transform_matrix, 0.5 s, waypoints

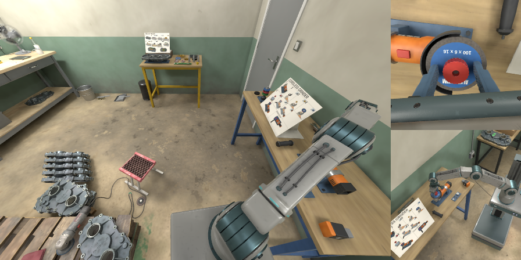R 362 -613 152, 0 -1 -100, 100 5 0, 56. Base. Camera 5 138 703, 71 -10 -70, -14 -99 0
matrix: -0.047 0.999 -0.003 0.362 0.999 0.047 -0.007 -0.613 -0.007 -0.003 -1.000 0.152; gripper: 0.056
base: 0.000 0.000 0.000

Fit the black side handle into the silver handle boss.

matrix: -0.253 0.967 -0.012 0.371 0.961 0.250 -0.116 -0.601 -0.109 -0.041 -0.993 0.186
